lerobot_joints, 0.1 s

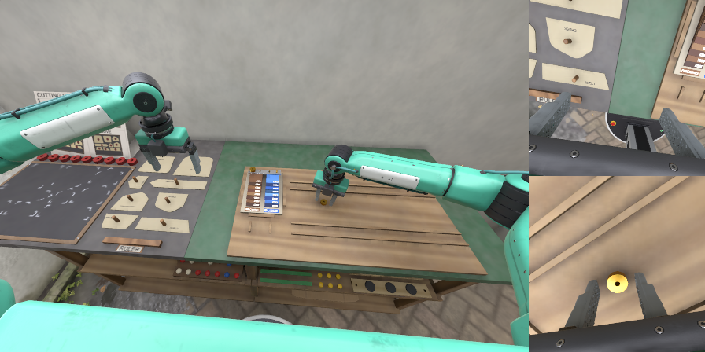R joints 78 40 -96 97 -101 78 81, 590 -193 856, 0 -1 -100, -38 -93 1, 44. L joints 91 59 -81 116 95 -99 58, 509 286 1073, 0 0 -100, 0 -100 0, 110. Torso joints 658. Base. Camera 136 7 1449, 69 5 -72, 7 -100 0
{"right_j1.pos": 77.8, "right_j2.pos": 39.7, "right_j3.pos": -95.8, "right_j4.pos": 96.9, "right_j5.pos": -101.5, "right_j6.pos": 78.2, "right_j7.pos": 81.0, "right_grip.pos": 40, "left_j1.pos": 91.2, "left_j2.pos": 59.1, "left_j3.pos": -81.0, "left_j4.pos": 116.4, "left_j5.pos": 95.0, "left_j6.pos": -98.7, "left_j7.pos": 57.7, "left_grip.pos": 100, "t1.pos": 657.6, "forward.pos": 0.0, "left.pos": 0.0, "turn_left.pos": 0.0}

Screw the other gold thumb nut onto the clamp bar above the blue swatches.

{"right_j1.pos": 77.6, "right_j2.pos": 39.7, "right_j3.pos": -95.9, "right_j4.pos": 96.8, "right_j5.pos": -101.7, "right_j6.pos": 78.0, "right_j7.pos": 80.9, "right_grip.pos": 40, "left_j1.pos": 91.2, "left_j2.pos": 59.1, "left_j3.pos": -81.0, "left_j4.pos": 116.4, "left_j5.pos": 95.0, "left_j6.pos": -98.7, "left_j7.pos": 57.7, "left_grip.pos": 100, "t1.pos": 657.7, "forward.pos": 0.2, "left.pos": 0.2, "turn_left.pos": 0.0}
